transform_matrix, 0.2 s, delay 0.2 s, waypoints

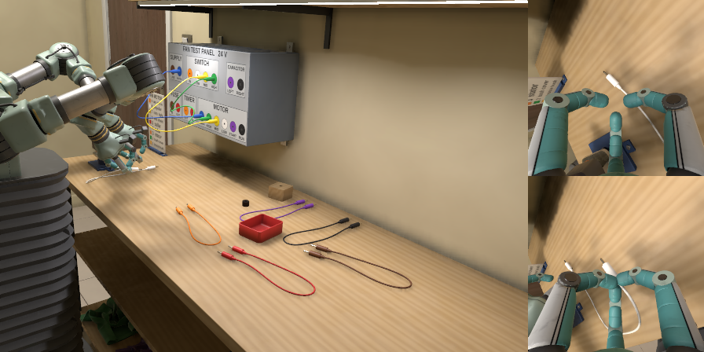R 434 -17 76, 59 12 -80, -78 -16 -60, 1, tips 0 -6 130, 9 4 133, -9 4 133. L 539 150 60, 58 15 -80, -17 -94 -30, 24, tips 0 20 132, 17 -10 133, -17 -10 133. Base. Camera -95 -1374 533, 59 74 -31, 79 -61 5
right matrix: 0.204 -0.782 0.589 0.434 -0.979 -0.165 0.121 -0.017 0.003 -0.602 -0.799 0.076; gripper: 0.001; thumb: 0.000 -0.006 0.130; index: 0.009 0.004 0.133; middle: -0.009 0.004 0.133
left matrix: 0.798 -0.171 0.578 0.539 -0.313 -0.937 0.154 0.150 0.515 -0.304 -0.801 0.060; gripper: 0.024; thumb: 0.000 0.020 0.132; index: 0.017 -0.010 0.133; middle: -0.017 -0.010 0.133
base: 0.000 0.000 0.000

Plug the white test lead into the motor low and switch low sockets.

right matrix: 0.205 -0.782 0.589 0.433 -0.979 -0.166 0.120 -0.016 0.004 -0.601 -0.799 0.075; gripper: 0.000; thumb: 0.000 0.001 0.126; index: -0.005 -0.003 0.122; middle: 0.005 -0.003 0.122
left matrix: 0.796 -0.171 0.580 0.544 -0.313 -0.937 0.153 0.152 0.518 -0.303 -0.800 0.050; gripper: 0.025; middle: -0.018 -0.011 0.133
